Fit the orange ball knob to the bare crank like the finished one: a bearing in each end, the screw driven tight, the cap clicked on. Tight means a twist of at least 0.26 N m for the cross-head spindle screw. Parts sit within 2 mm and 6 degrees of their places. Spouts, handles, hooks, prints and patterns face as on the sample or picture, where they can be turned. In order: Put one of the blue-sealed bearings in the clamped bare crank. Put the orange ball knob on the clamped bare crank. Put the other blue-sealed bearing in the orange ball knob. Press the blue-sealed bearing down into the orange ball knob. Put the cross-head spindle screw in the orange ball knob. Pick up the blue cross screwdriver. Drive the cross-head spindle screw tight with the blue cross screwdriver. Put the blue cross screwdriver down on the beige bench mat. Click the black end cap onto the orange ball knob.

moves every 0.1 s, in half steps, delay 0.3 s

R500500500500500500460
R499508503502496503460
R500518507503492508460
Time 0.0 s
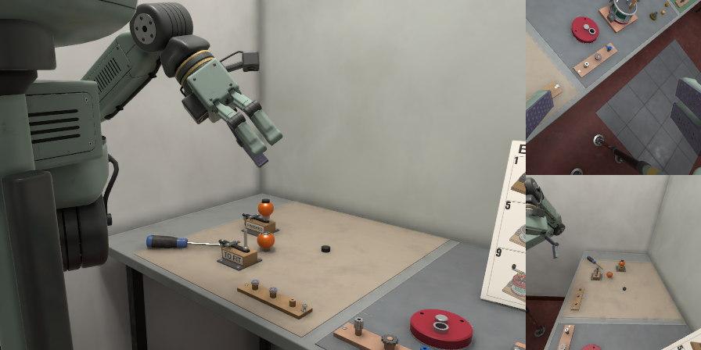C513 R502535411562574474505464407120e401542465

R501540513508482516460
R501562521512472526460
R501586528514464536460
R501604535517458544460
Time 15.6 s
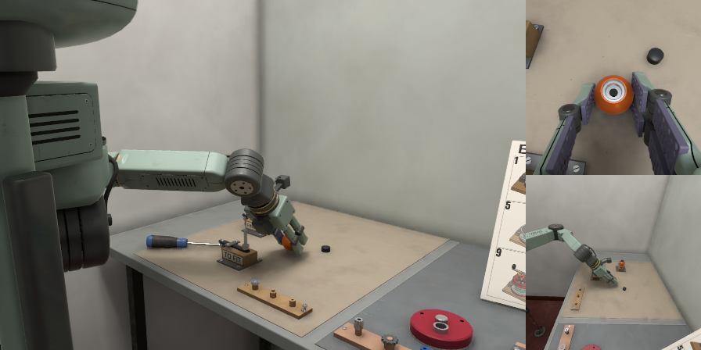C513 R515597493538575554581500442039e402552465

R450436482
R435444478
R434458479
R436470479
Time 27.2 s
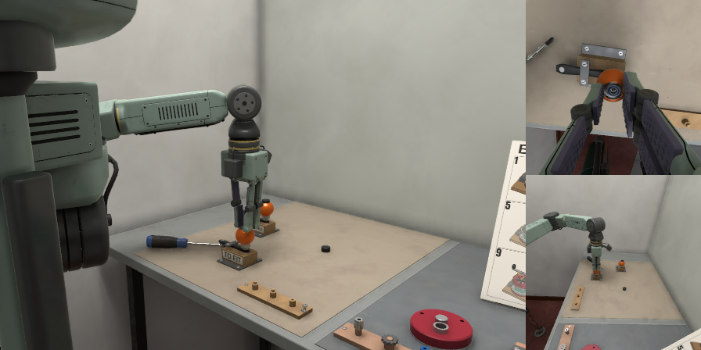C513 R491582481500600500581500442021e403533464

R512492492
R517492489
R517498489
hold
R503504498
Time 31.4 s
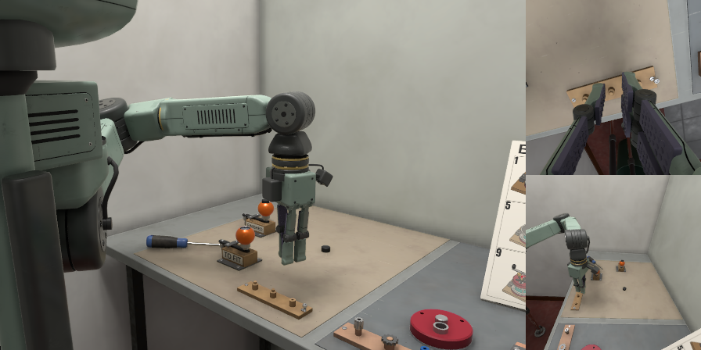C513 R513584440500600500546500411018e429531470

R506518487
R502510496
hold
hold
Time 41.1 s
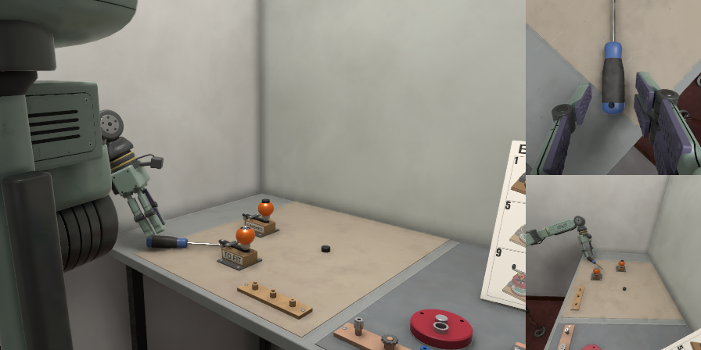C513 R439593504542591499499500400048e365567434

R502508499
hold
hold
R500500500500500500474
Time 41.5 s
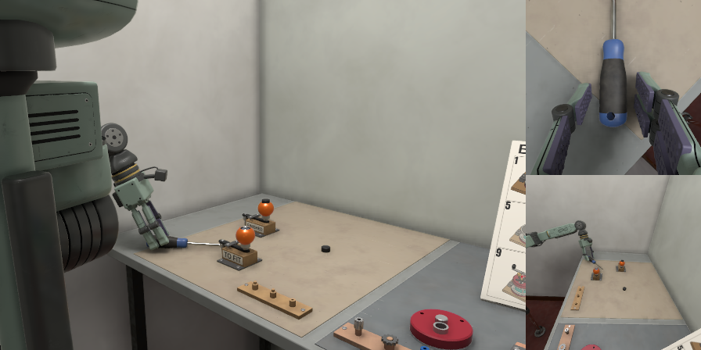C513 R440599504542591500499500400048e365571433

hold
hold
hold
hold
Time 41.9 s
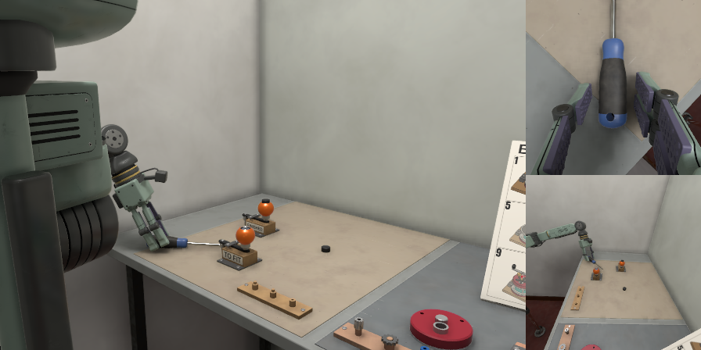C513 R440599504542591500499500400046e365571433

hold
hold
hold
hold
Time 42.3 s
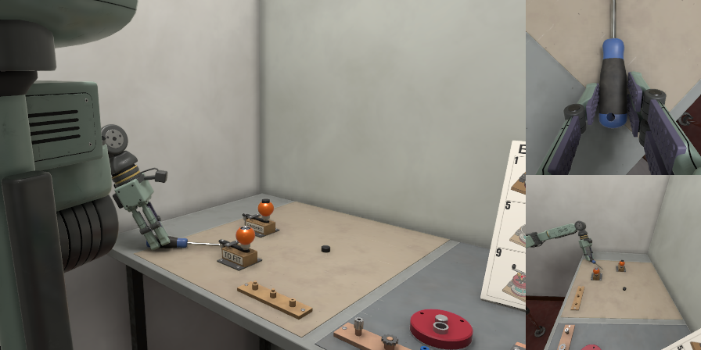C513 R440599504542591500499500400031e365571433

hold
R502492499
R502482499
R503466501501498502500
R506454501500494504500e503476512
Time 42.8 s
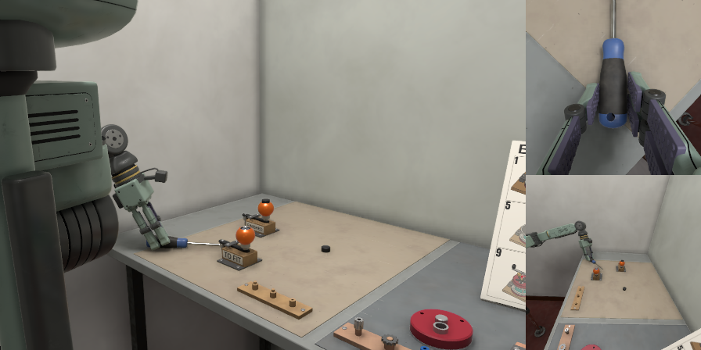C513 R440599504542591500499500400031e365571433

R516446499499484510500
R528446499498472516500
R542450499495456525500
R551460498492444532500
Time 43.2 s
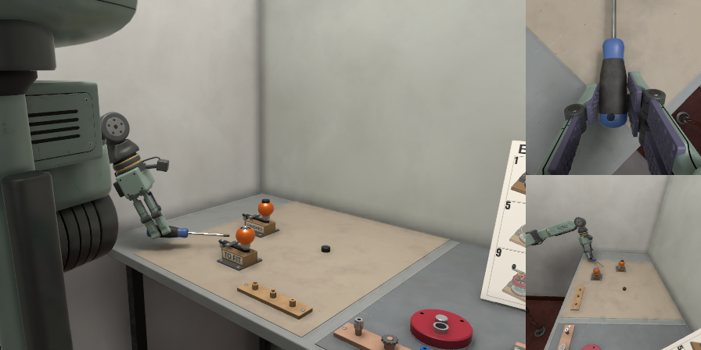C513 R441592504540592501503500400031e366567435

R559466500488438536500
R562468500482434535500e582388568
R564468504477432534500e602384565
R560470504475432531500e611396554
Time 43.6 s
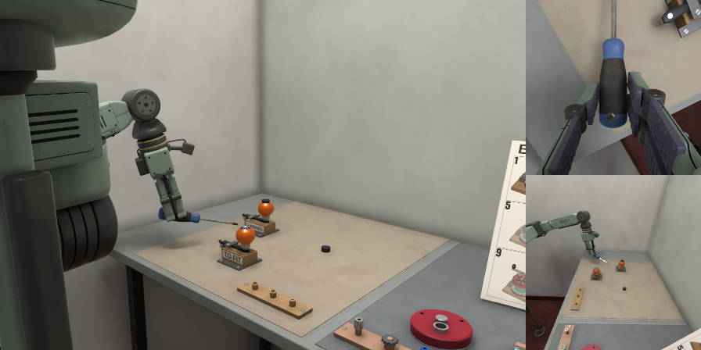C513 R452581504515599507542500409031e374546447

R560470504471432526500e617420548
R558470505469432522500e615454545
R558470505464432518500
R555472505463434512500
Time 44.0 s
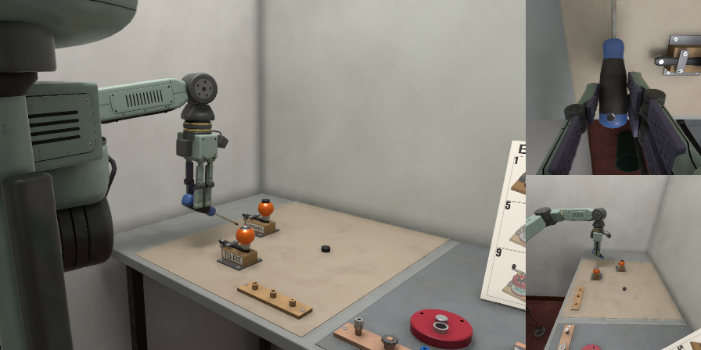C513 R465575504492599489580500440031e397525459

R554472506460432509500
R554474506460432504500e571508518
R551476505461434499500e553502511
R550472503461434495500e529512508
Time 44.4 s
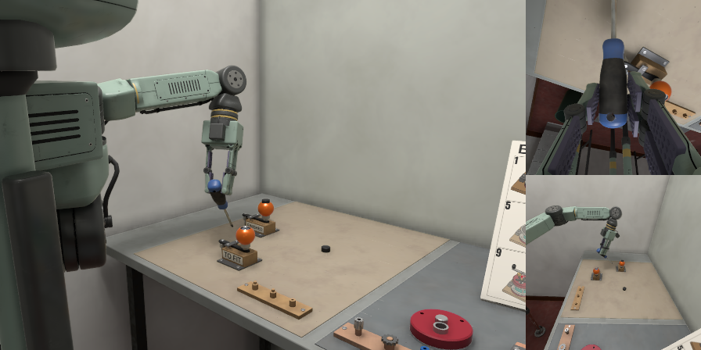C513 R476569505493592461598499481031e414523465

R550472503461432487500
R547476503463434483500
R540484500464432478500
R532492498466432474500
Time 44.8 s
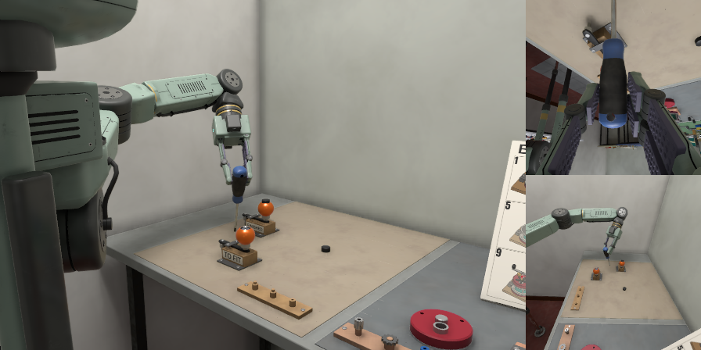C513 R488563506520576439595500531031e426526469

R521504499472436471500
R512514497479444471506
R504524495485454477500
R498528497491466482500
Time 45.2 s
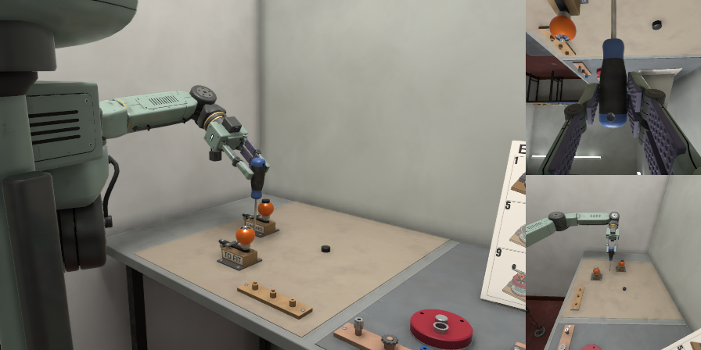C513 R496560506561554442570500572031e412532467

R498526497496482491500
R499522498500492496500
R499514498
R499510498501500502500
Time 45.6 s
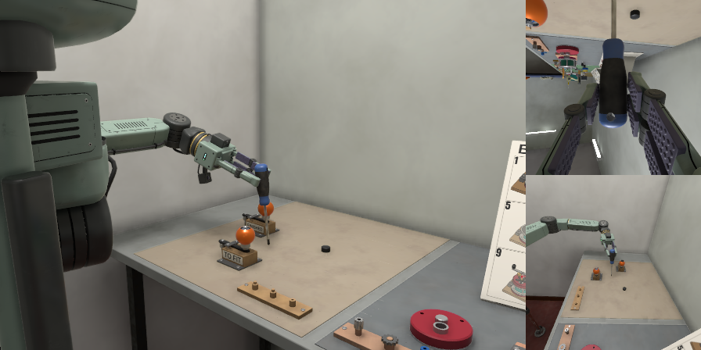C513 R497566506583537459545500589031e392542460

R500510500503500508500
R502508499506500517500
R503506498515500531500
R503506498520502542500e526404495
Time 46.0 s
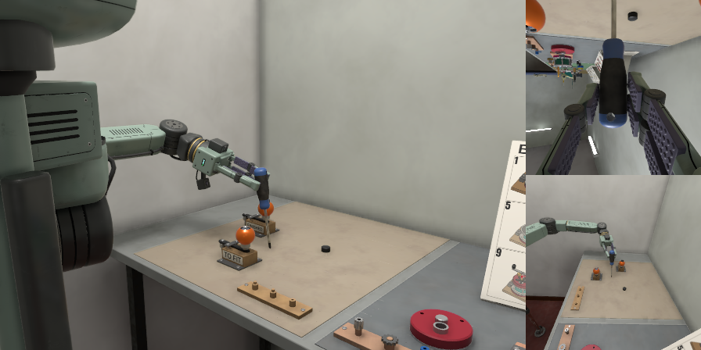C513 R497567505584536460543499590031e389544459

R503504498522502548500
R505504497524500551500e542410494
R505504497524500551500e546428497
R504506495522502552504e549448502
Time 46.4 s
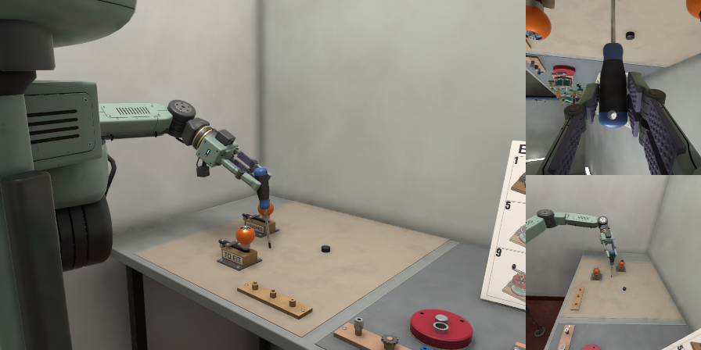C513 R497566505574557466543499590031e392532458

R505508497522502552500e555458507
R505508497524500551500e555464507
R503510498524500551500e556472509
R503510498523500550500e558482512
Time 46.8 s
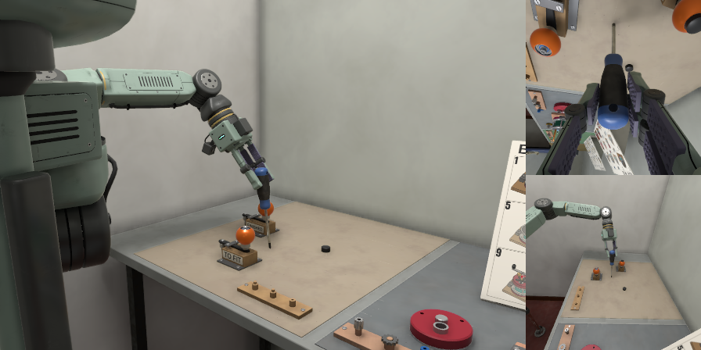C513 R498565505549584477543500590030e401516457

R503512501518500539500e548490512
R503512501512500526490e533496507
R498512501507500515500
hold
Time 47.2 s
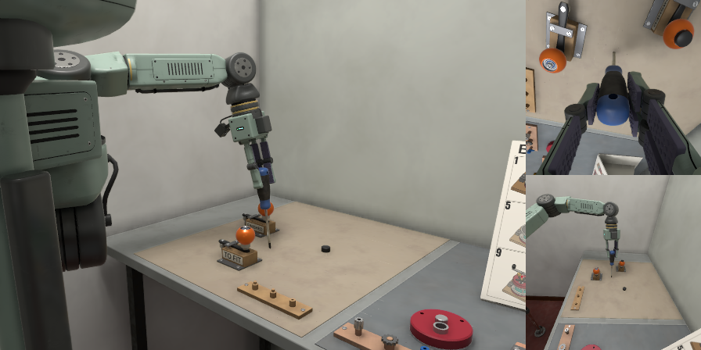C513 R500565504519598492543499590030e412510459

hold
hold
hold
hold
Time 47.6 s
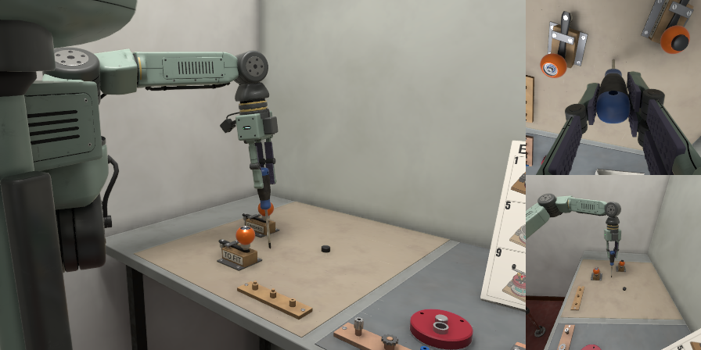C513 R500565504512599495543499590029e416509460

R497498502e504510507
R498482501e502518511
R500462500e508516512
R499448498e508510509
R498438497500498500500e510510508
R496432491499494503500e513496501
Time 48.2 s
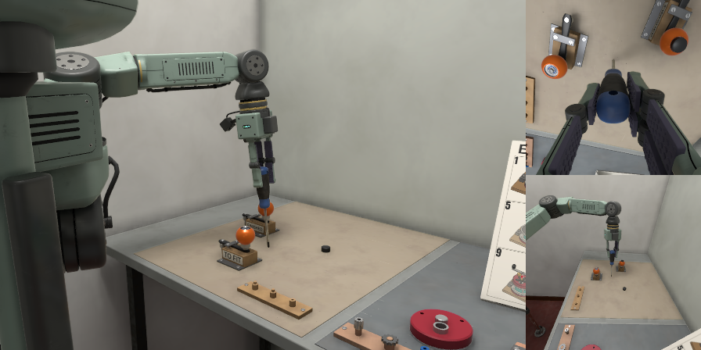C513 R500563504511599496543500590029e416512461

R491434472500484504500e504472488
R486440452502472506500e488456474
R477456431501460509500e474466474
R475472421500454512500e471478478
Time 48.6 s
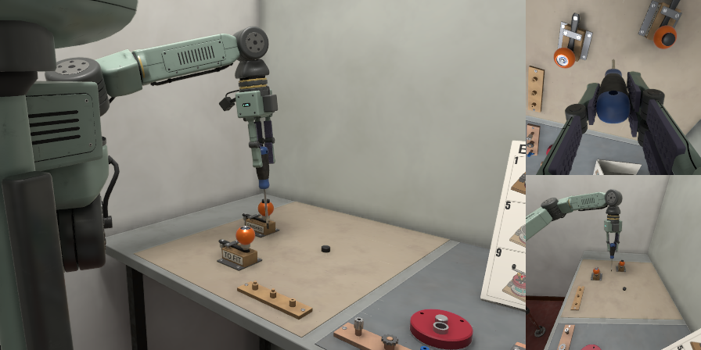C513 R499551503510599496541500591029e417513462

R475486425499456510500e473478477
R480496439500464507500e478476476
R487502461500476504500
R494508480499488503500
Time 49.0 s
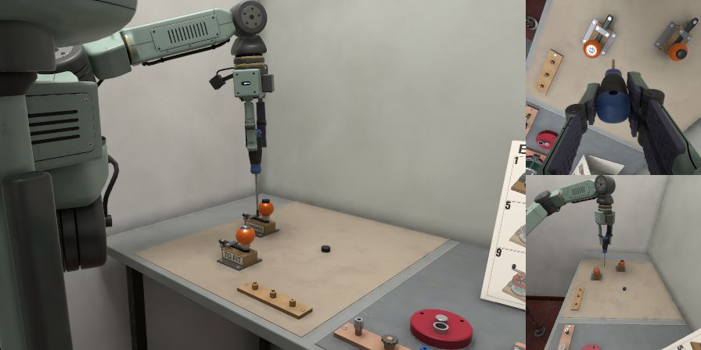C513 R495541490504600500515500599029e413506457

R500506493498496501500
hold
R500500500
hold
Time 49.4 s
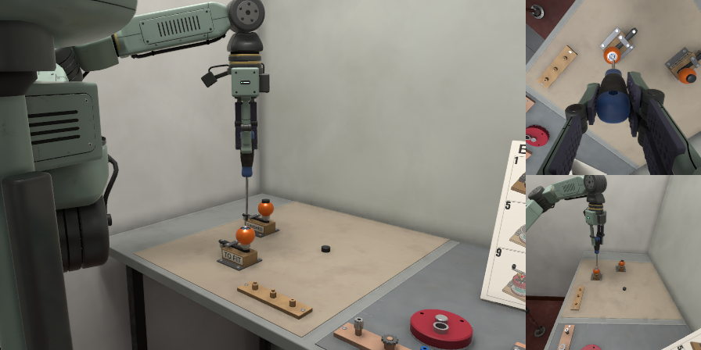C513 R492541481500600501496499600029e409502453

hold
R498506501
R498510501
R498512501498498501500
R499510498
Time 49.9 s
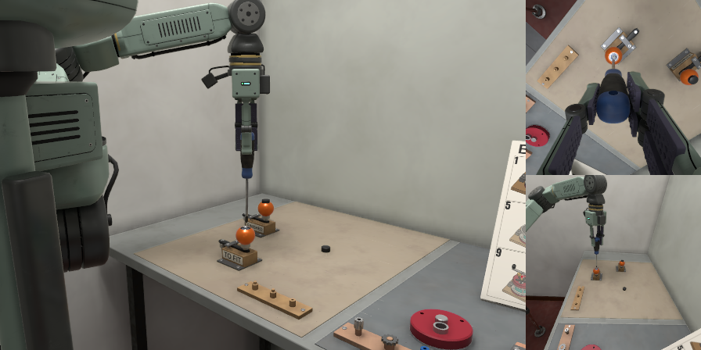C513 R492542480500600500496500600029e409502453

R499508498500500500500
R500504500
R500502500
hold
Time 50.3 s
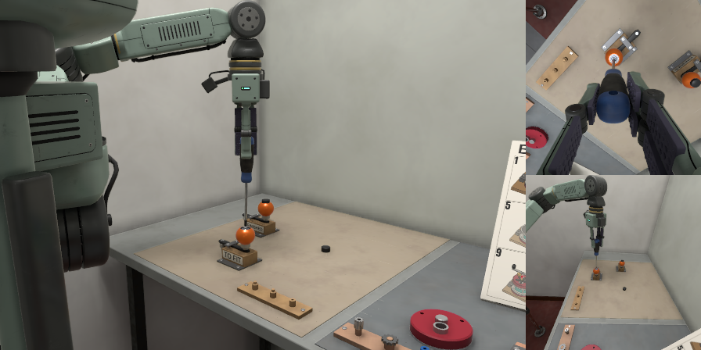C513 R492544480500600500495500600029e408503453

hold
R502506499500528500500
R501508497498558501500
R499508498497582499500
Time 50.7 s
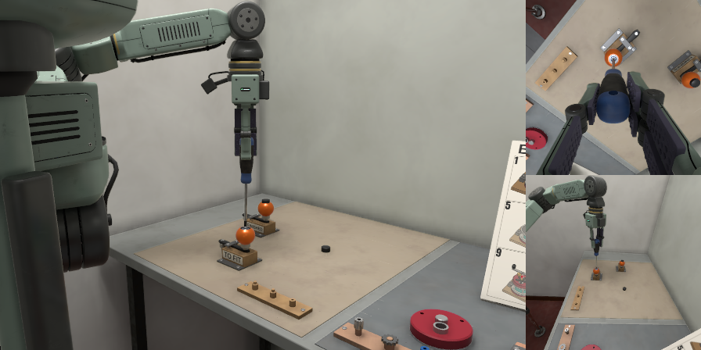C513 R492544480500600500495500600029e408503453

R498510497497598499500
R498510497497604499500e502550529
R498510497497606499500e505552530
R497508499496606500500e504542521
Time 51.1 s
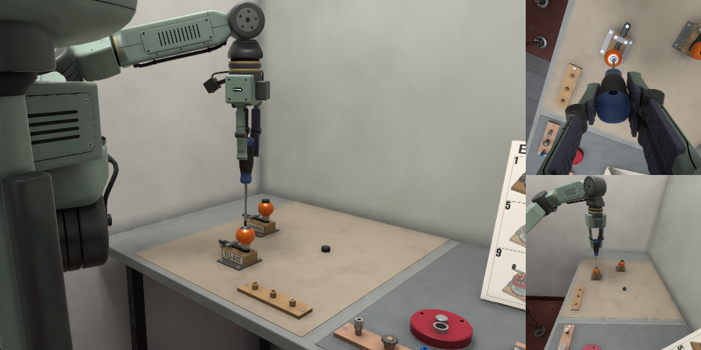C513 R492544480500600501539499592029e408506455

R497508499498606501500e501518509
R496508498498602501500e498510504
R496508500498604501500e496504500
R496508500497606502500e499508503
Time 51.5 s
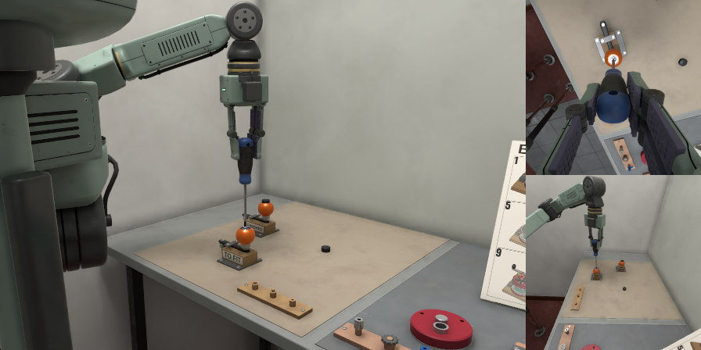C513 R491544480500600501592500538029e409515460

R497508502497608502500e498504501
R497508502497606502500e499506503
R497508502497602502500e497500499
R498508501498578501500e501502502
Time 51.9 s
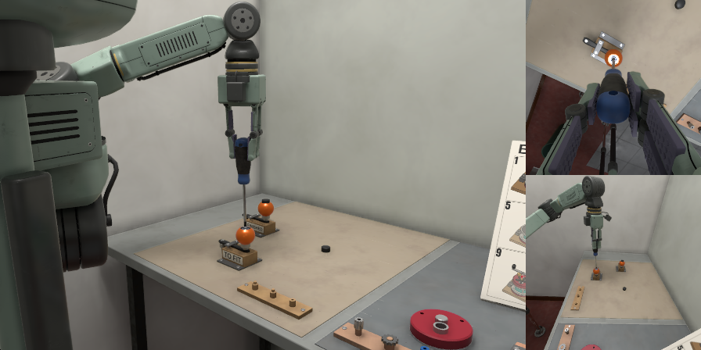C513 R490544480500600501593500464029e408516461

R498508501498552501500
R498508501497540502500
R499508503497536502500e503500501
R500508500498534501500e497486492
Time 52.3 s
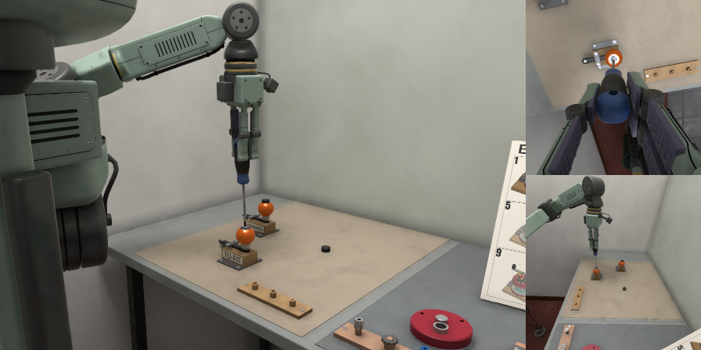C513 R490544480501600501554500416029e408516460

R500508500498534501500e498494497
R500508500499536503500
R498508501498536501500
R498508501498536501500e500502500
